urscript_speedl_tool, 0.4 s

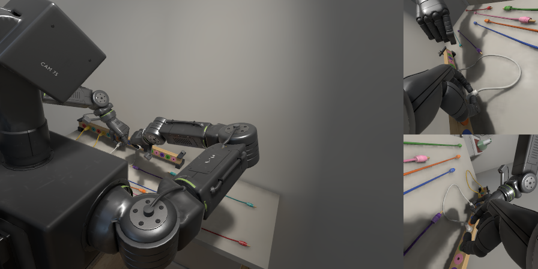R -137 570 811, 14 87 47, -93 -4 36, 10, tips 14 23 91, 14 56 91, 6 36 62, -8 34 56, -18 33 50. L -243 618 890, 4 99 10, -94 0 34, 2, tips 15 -28 91, 15 -47 92, 6 -37 55, -8 -35 49, -18 -35 45. Base. Camera 647, 8 50 86, 99 -16 0

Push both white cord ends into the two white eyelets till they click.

speedl(in_tool([0.000, 0.000, 0.000, 0.00, 0.00, 0.00]), a=5) # right
rq_move(223) # right
set_thumb([0.000, 0.000, 0.000]) # right
set_index([0.000, 0.000, 0.000]) # right
set_middle([0.000, 0.000, 0.000]) # right
set_ring([0.000, 0.000, 0.000]) # right
set_little([0.000, 0.000, 0.000]) # right
speedl(in_tool([0.046, 0.002, 0.011, -0.01, -0.36, -0.01]), a=5) # left
rq_move(255) # left
set_thumb([0.000, 0.000, 0.000]) # left
set_index([0.000, 0.000, 0.000]) # left
set_middle([0.000, 0.000, 0.000]) # left
set_ring([0.000, 0.000, 0.000]) # left
set_little([0.000, 0.000, 0.000]) # left
set_base([0.000, 0.000, 0.000])
